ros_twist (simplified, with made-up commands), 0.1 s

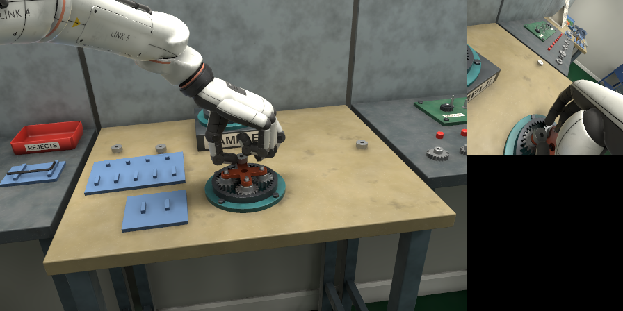R 634 -312 894, 0 -2 -100, 9 -100 2, 18, tips 22 38 155, 24 92 156, 9 62 106, -14 57 94, -31 56 84. Base. Camera -70 -291 1289, 88 1 -47, -2 -100 -6

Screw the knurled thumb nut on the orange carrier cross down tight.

twist: {linear: {x: 0.085, y: -0.017, z: 0.002}, angular: {x: 0.00, y: 0.00, z: 0.00}}
gripper: {position: 0.016}
thumb: {thumb_x: 0.000, thumb_y: 0.000, thumb_z: 0.000}
index: {index_x: 0.002, index_y: 0.015, index_z: 0.000}
middle: {middle_x: 0.000, middle_y: 0.000, middle_z: 0.000}
ring: {ring_x: 0.000, ring_y: 0.000, ring_z: 0.000}
little: {little_x: 0.000, little_y: 0.000, little_z: 0.000}
cmd_vel: {linear: {x: 0.000, y: 0.000}, angular: {z: 0.00}}
